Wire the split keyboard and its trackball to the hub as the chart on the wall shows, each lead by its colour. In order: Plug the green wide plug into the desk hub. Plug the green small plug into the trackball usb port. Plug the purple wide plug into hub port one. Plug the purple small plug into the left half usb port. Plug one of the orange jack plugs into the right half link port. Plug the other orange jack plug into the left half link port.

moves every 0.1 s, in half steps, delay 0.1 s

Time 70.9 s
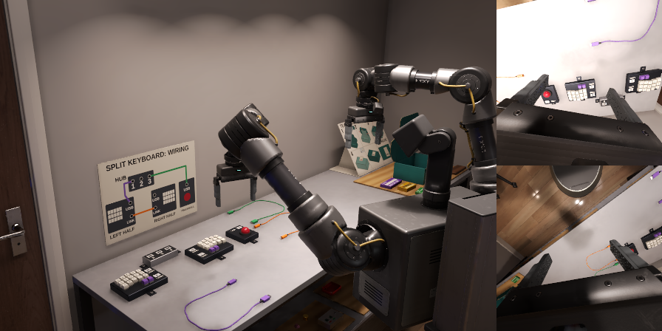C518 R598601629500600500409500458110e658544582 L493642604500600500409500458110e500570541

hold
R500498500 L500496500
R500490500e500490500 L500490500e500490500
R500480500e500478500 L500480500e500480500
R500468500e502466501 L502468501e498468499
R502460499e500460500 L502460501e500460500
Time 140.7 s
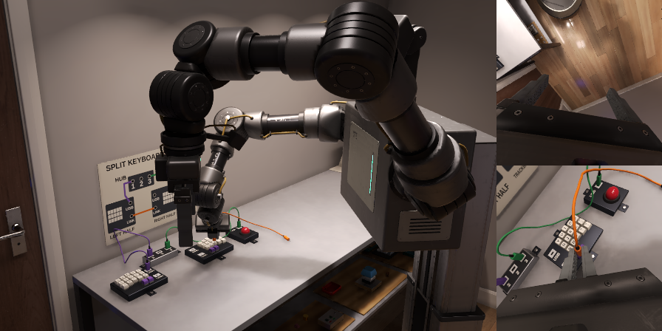C518 R468682622495573569600500506011e489584605 L479581429500600500508500400110e541509415

R448526492520488503500
R466522495514492504500
R483518495
R493510496
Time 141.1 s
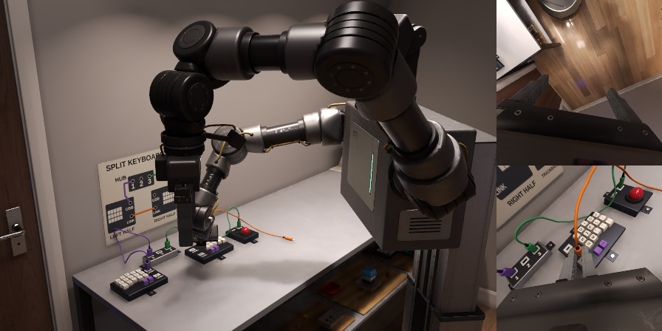C518 R461686621490565575599501512011e489591595 L479581429500600500508500400110e541509415

hold
R500502500
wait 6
R502504499
R505506497
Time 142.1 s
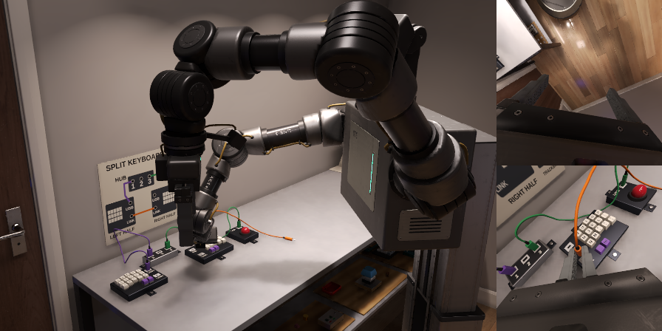C518 R461687621490565575599501513011e490593593 L479581429500600500508500400110e541509415

R505510495502500499500
R505512495
R503514497
R502514499
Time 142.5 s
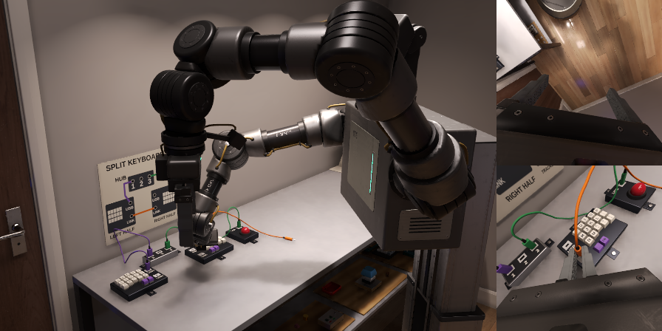C518 R461688620490564576599500513011e490595592 L479581429500600500508500400110e541509415

R500516500
R500518500
R501524502
R501530502
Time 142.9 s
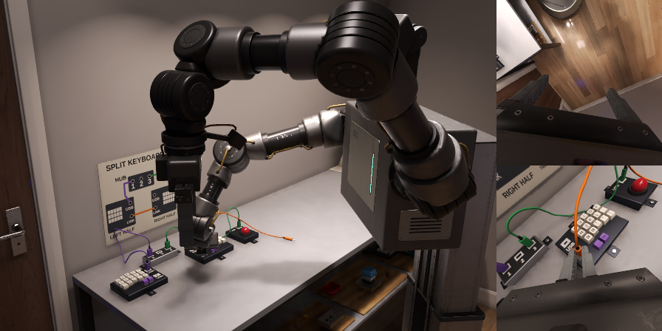C518 R461691619490564576599500513011e491598590 L479581429500600500508500400110e541509415

R501528502498498499500
R499530502
hold
hold
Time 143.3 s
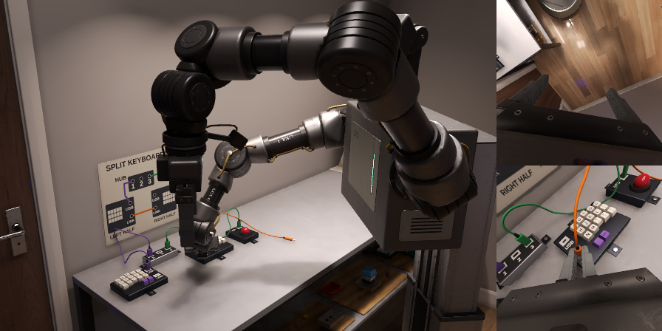C518 R461693620489562577599501513011e491600589 L480581429500600500508500400110e541509415

hold
R501520502
R501516502
R501510502
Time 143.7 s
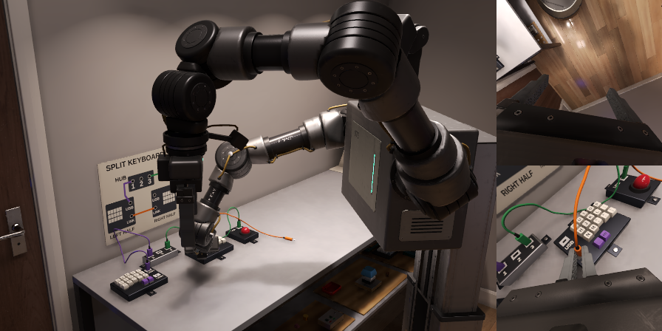C518 R461693620489562578599501513011e492601589 L480581429500600500508500400110e541509415

R502504501
R502500501
R502496501
hold
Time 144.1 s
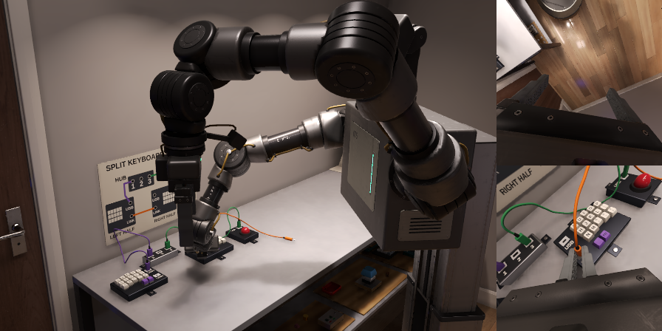C518 R461693620489563577599501513011e491599590 L479581429500600500508500400110e541509415

hold
hold
R502496501500502500510
hold
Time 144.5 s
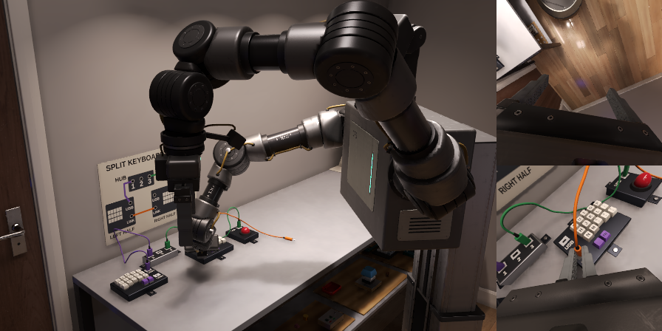C518 R461693620489564576599501514011e491599591 L479581429500600500508500400110e541509415

hold
hold
R499500498
R500496494
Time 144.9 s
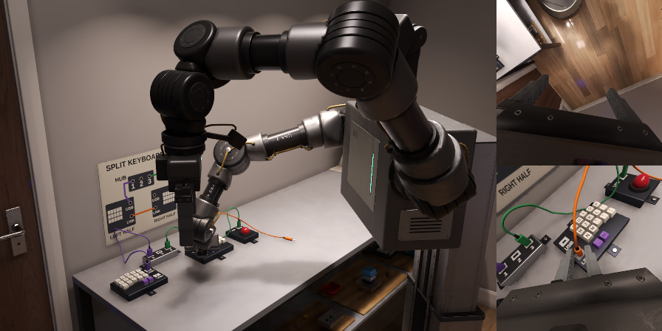C518 R462692620490564576599501513021e491598591 L479581429500600500508500400110e541509415

R503488488500498500500
R507478483498498499500
R514466485492496498500
R525452492486492496500e489428549
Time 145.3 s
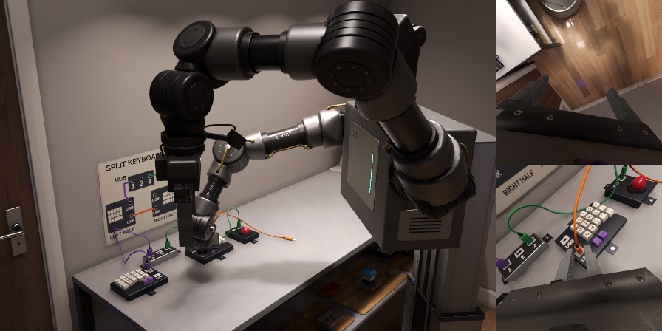C518 R462690617489565575599500514021e490596591 L479581429500600500508500400110e541509415

R542444507476484496500e494404590
R556440521465478493500
R571444536456474488507
R585450548450470485500
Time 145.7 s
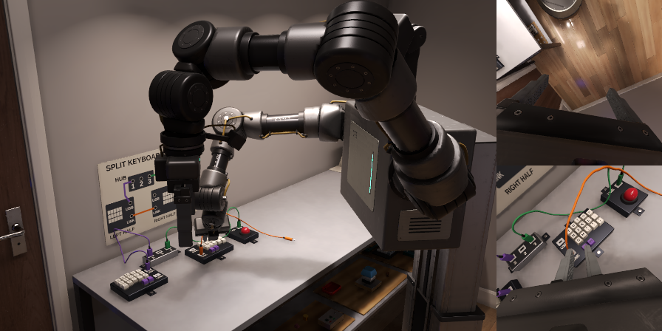C518 R472677620484580558596500528021e491574615 L479581429500600500508500400110e541509415

R592462552447468482514
R592474550448468478500
R593482548449468476506e667492696
R595490546450466472500e687530675
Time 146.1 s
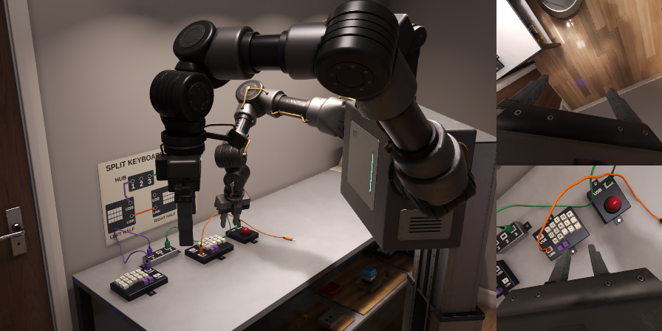C518 R488672629486595529589499545040e507565647 L479581429500600500508500400110e541509415

R599496549450466470500e688552642
R601504554451464466500e662552598
R601510556456466465500e619532557
R601520556457466461500
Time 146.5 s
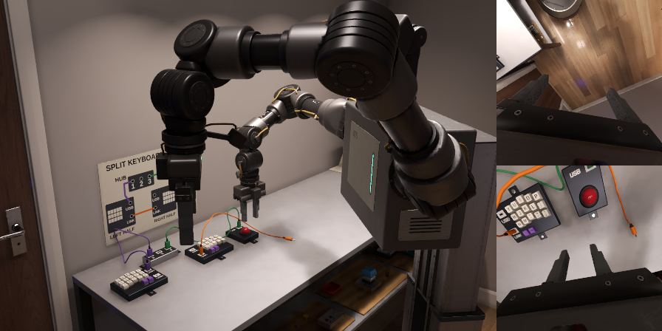C518 R509672640508599492574500567040e546574677 L480581429500600500508500400110e541509415

R599528554459466460500
R601540554464466457500
R595548555468468458500
R582554549475472462500
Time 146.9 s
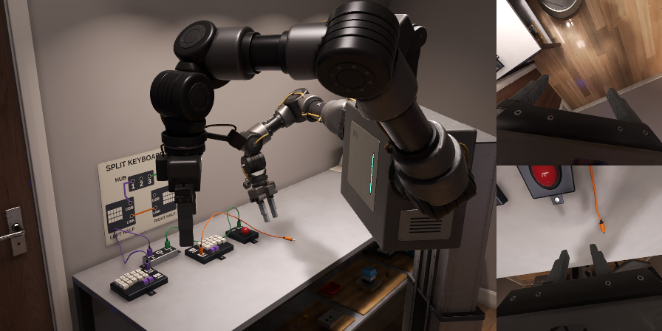C518 R528679651538588473557500582040e548577678 L479581429500600500508500400110e541509415

R566556541481478470500
R547550527487484478500
R530538519492488485500e466544479
R516526509
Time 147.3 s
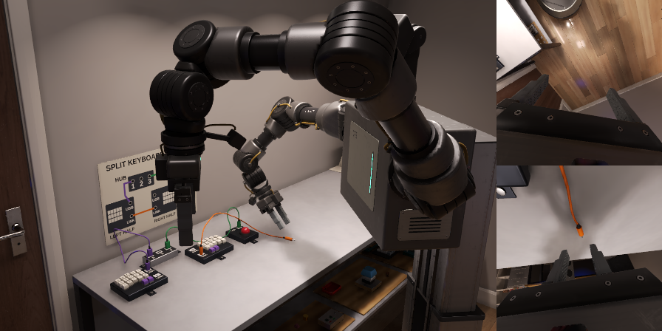C518 R538688657555578470548500588040e539583674 L479581429500600500508500400110e541509415

R507514504
hold
hold
hold
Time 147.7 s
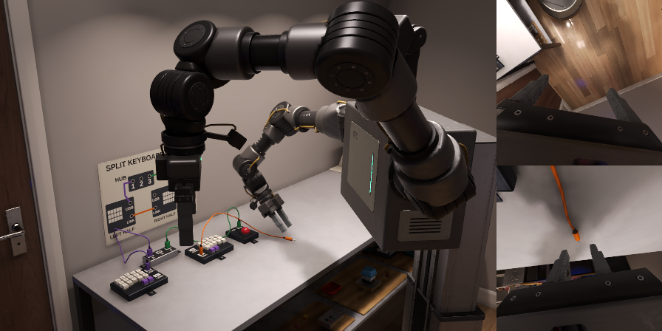C518 R540691658557577470546500589040e537587672 L479581429500600500508500400110e541509415

hold
hold
hold
hold
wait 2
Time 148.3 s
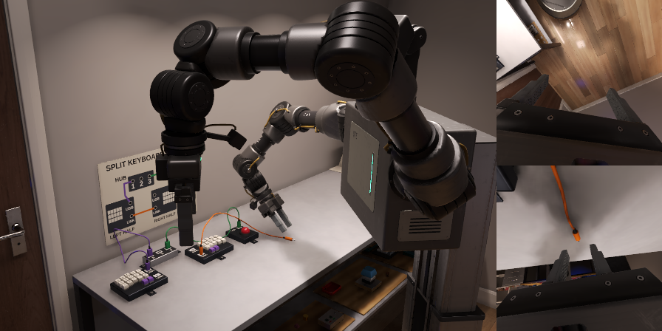C518 R539690658557577470546500589040e537587672 L479581429500600500508500400110e541509415

R502506499500500500496
R505514497501500498487
R508528494
R508536494499500498494
R507538496
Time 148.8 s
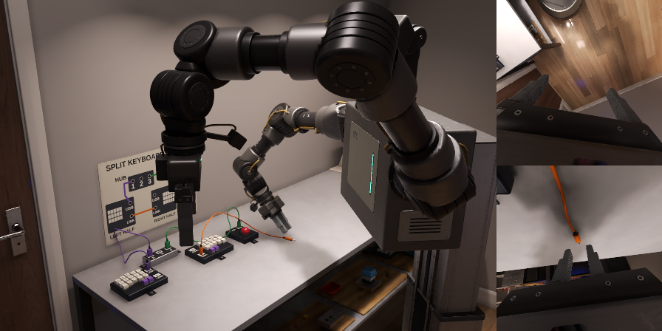C518 R540693658558576471546500589027e536589671 L479581429500600500508500400110e541509415

R505530497
R502520499
R500512500
hold
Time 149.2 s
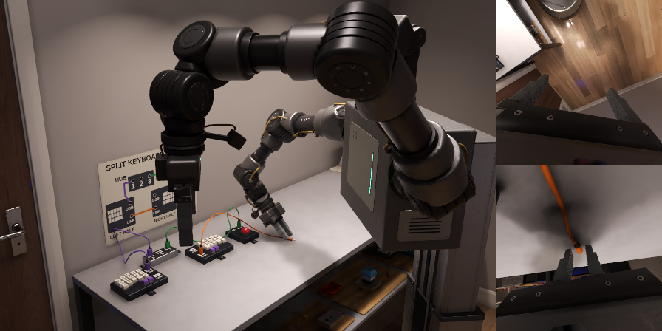C518 R541699657558576470546500589025e534594669 L479581429500600500508500400110e541509415

R500502500
hold
R500500500500502500475
hold
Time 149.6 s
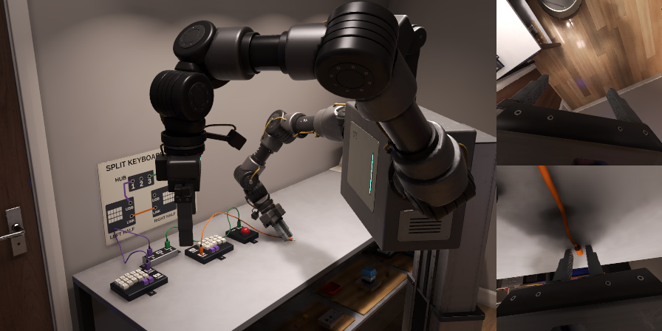C518 R541700657558576470546500589023e534594669 L479581429500600500508500400110e541509415

hold
hold
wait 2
R500492500
R500478500
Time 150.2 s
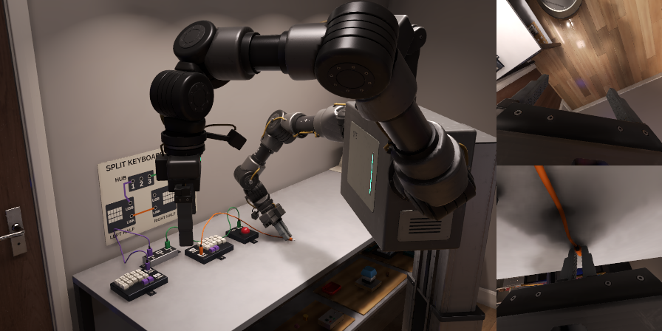C518 R541700657558576469547500588011e534594669 L479581429500600500508500400110e541509415

R500466500
R501460498
R502468499
R502482499
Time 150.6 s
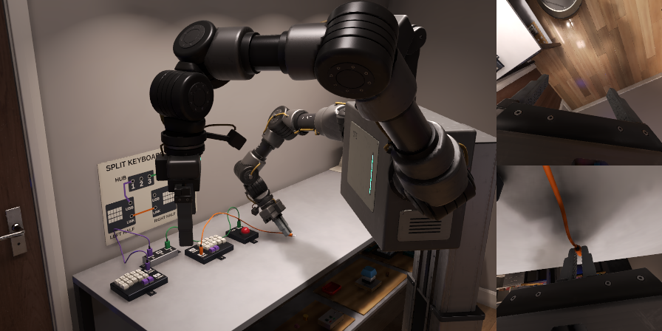C518 R541695657557576470547500588011e537590671 L479581429500600500508500400110e541509415

hold
hold
hold
R496492499501498502500
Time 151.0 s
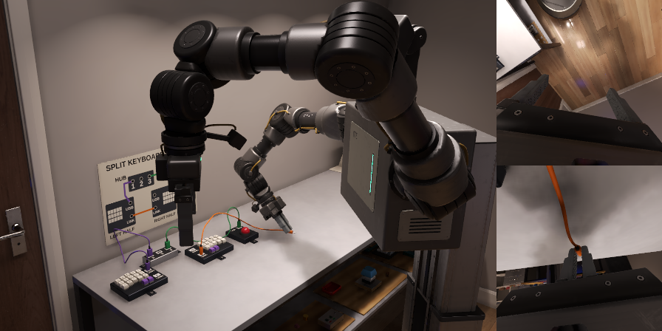C518 R541692657558576469547500588011e538589672 L479581429500600500508500400110e541509415

R491482495
R480468488504500507500
R472458480506500510500
R458444472508500515500
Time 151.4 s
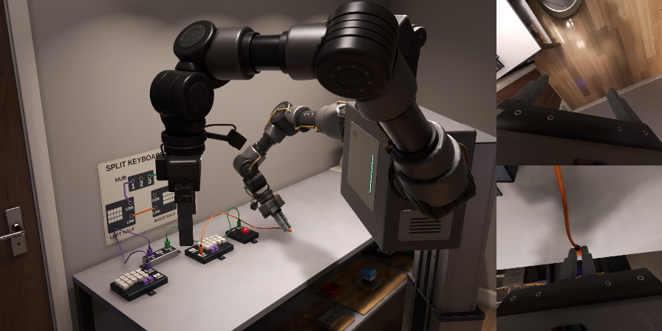C518 R539688656555578471546500589011e540585674 L479581429500600500508500400110e541509415

R445436465509500519500
R431430457512498524500
R420430450514498526500
R410434443516498531500
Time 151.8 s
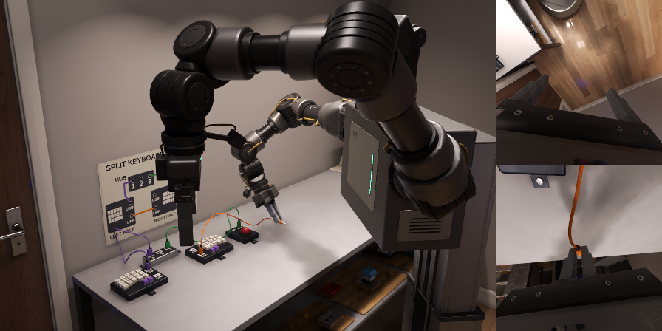C518 R529678650546586477546500589011e544580676 L479581429500600500508500400110e541509415

R405440439518498534500
R399450436517498536500e463470484
R395456435517498536500e447464475
R395464435517498538500e440466467
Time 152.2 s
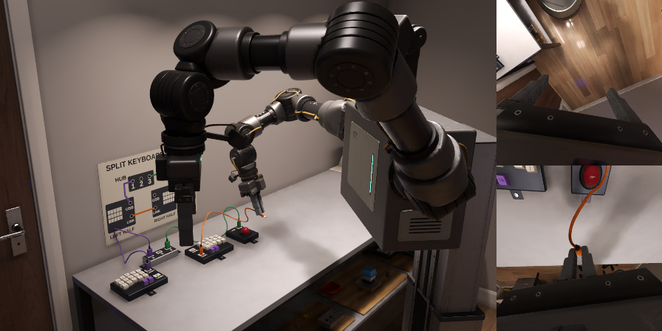C518 R511666638525596488544500590011e540574675 L479581429500600500508500400110e541509415

R392470433519498538500
R390480431518498540500
R390486431518498540500
R388494431518498542500e417492430
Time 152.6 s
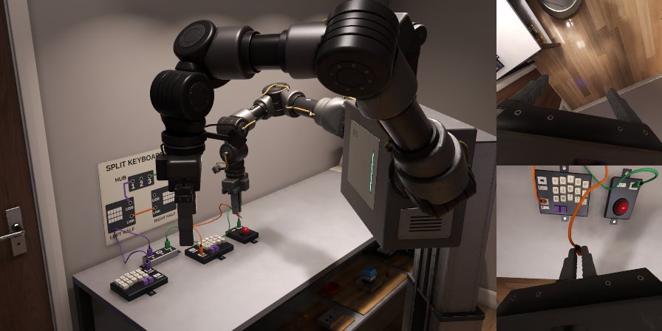C518 R487659623497600501543500590011e523568664 L479581429500600500508500400110e541509414

R388502432520498541500
R388510432520498541500
R390518431518498540500
R392528432518498540500
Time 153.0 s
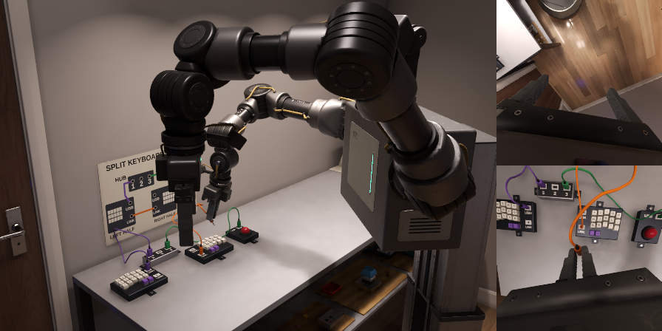C518 R468660611473596512542500591011e511568652 L479581429500600500508500400110e541509415

R395536435518496540500
R399546438518496540500
R406554442517498538500
R417562449514498533500
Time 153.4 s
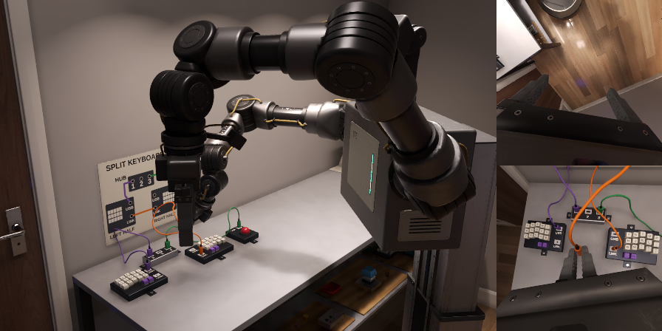C518 R445667595446581523540501592011e496580628 L479581429500600500508500400110e541509415

R427566455513498528500
R441566465510498523500
R455560473509498519500
R471550484505498512500
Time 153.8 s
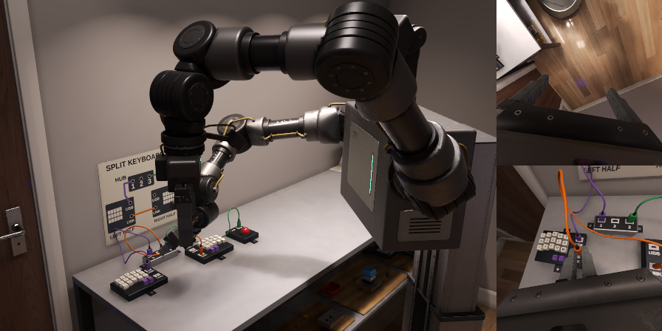C518 R432680586433569528539501592011e492592613 L479581429500600500508500400110e541509415

R482538491504498507500
R492524498
R498514499
hold
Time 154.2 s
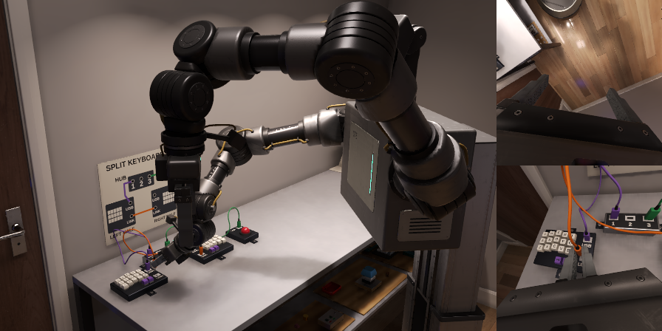C518 R428686584429565529538501592011e492596610 L479581429500600500508500400110e541509415

hold
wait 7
R502504501
R503508503501502502500
R505512503
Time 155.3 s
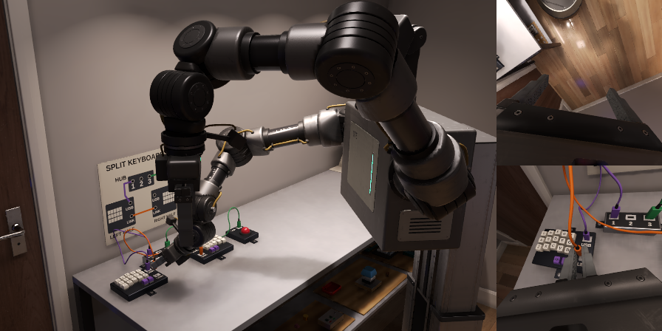C518 R429687584430565529538501592011e493597609 L479581429500600500508500400110e541509415

R506512502
R504514501
R502516501
R500516500
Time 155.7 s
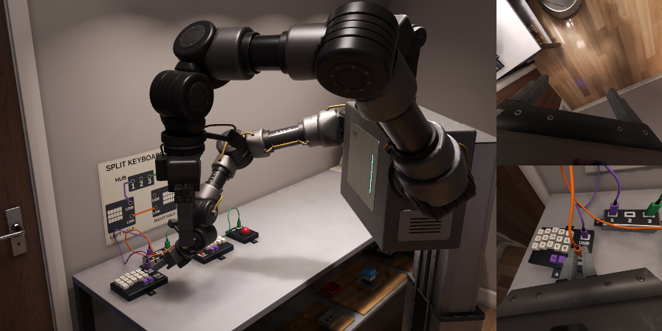C518 R429690585429564530539500592011e493599609 L479581429500600500508500400110e541509415

R500518500
R500526500
R500530500
R500528500
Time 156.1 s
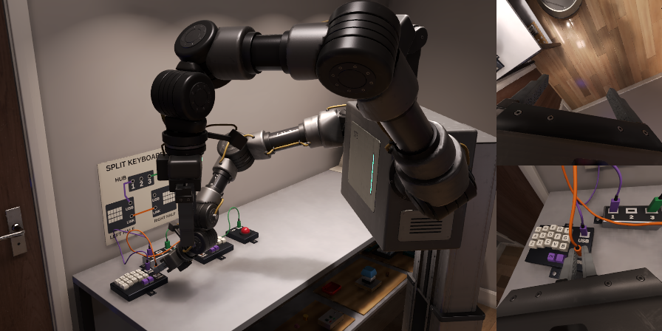C518 R429692585429563530539501592011e493600608 L480581429500600500508500400110e541509415

R499530502
R499524502
hold
hold
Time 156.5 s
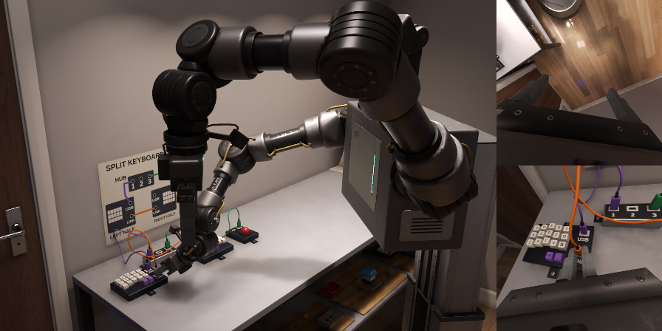C518 R429693585428562530539501592011e494602607 L480581429500600500508500400110e541509415

hold
R499520502
R499516502
R500510500
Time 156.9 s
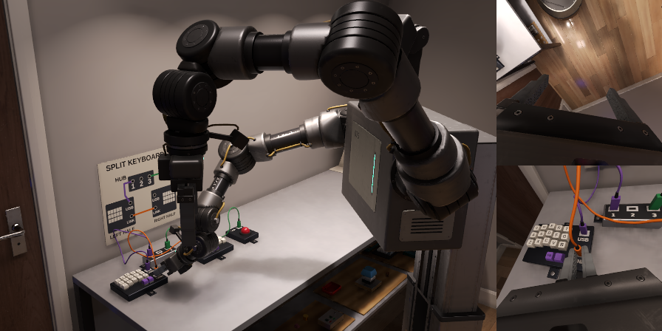C518 R429693585428562531539501592011e494602607 L480581429500600500508500400110e541509415

R500504500
R500500500
R500498500e497490497
hold
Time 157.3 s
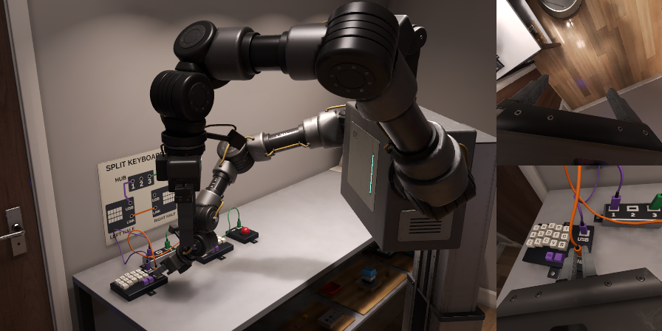C518 R429693585429563530539500592011e493601608 L479581429500600500508500400110e541509415

hold
R502498501
hold
hold
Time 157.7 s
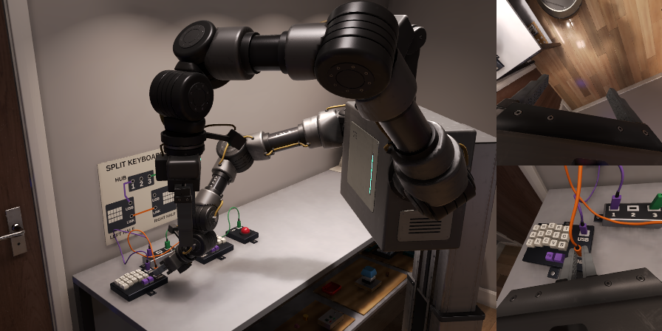C518 R429693585429564530539501592011e493600607 L479581429500600500508500400110e541509415

R502498501500500500510
hold
hold
hold
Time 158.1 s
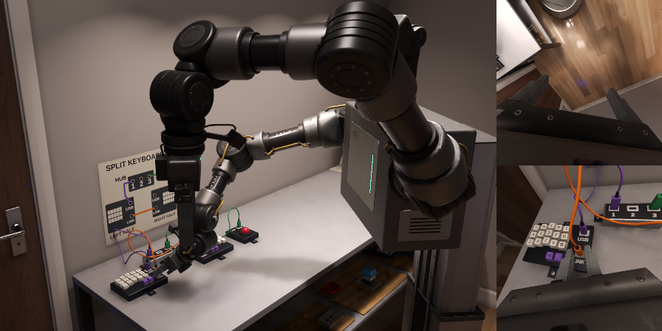C518 R429693585429564530539501592021e493600607 L479581429500600500508500400110e541509415

R500498500
R505494497
R512488495
R519480491
R526468486501500498500
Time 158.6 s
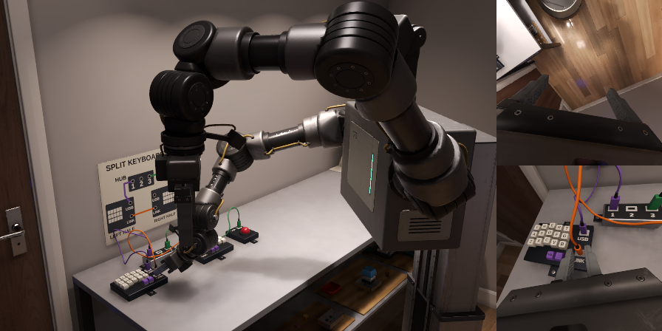C518 R431691584429564530539501592021e493599608 L479581429500600500508500400110e541509415

R529454483499500496500
R530440481498500493500
R529428479496500491500
R530420475495500488517e492454500
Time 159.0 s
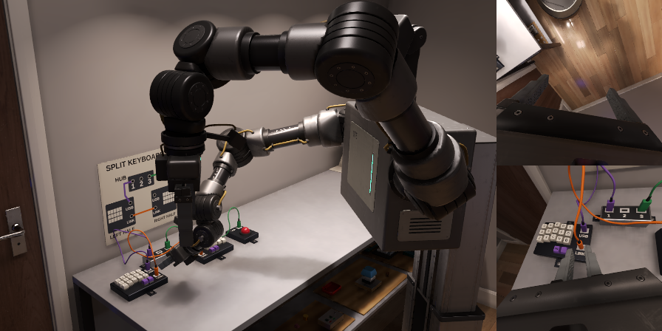C518 R437682581431566529539500592021e492595611 L479581429500600500508500400110e541509415

R533416470493500486500e484426483
R533422470493502486534e482408466
R533430470496502484500e481402462
R529448477495502486518e489418470
